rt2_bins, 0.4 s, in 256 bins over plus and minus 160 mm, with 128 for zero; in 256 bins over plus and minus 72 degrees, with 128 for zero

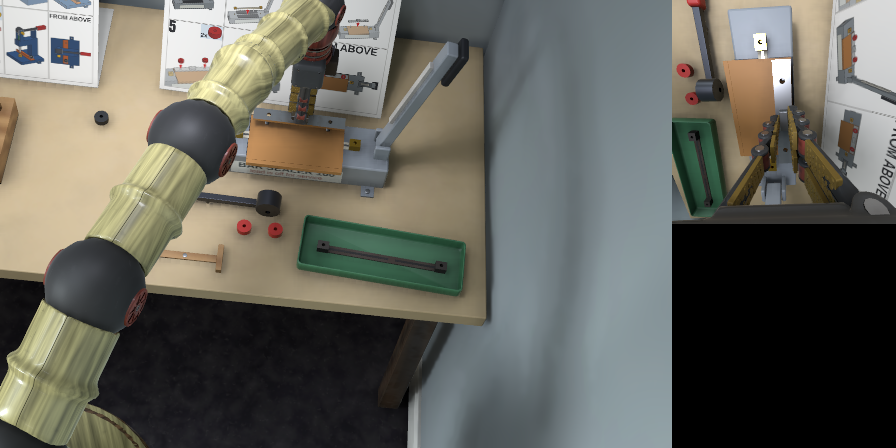R 634 -562 115, 0 1 -100, 93 -37 -1, 11. Camera -391 -116 1665, 44 -24 -86, -30 -95 11

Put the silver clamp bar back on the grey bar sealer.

0 128 128 121 127 128 128 242
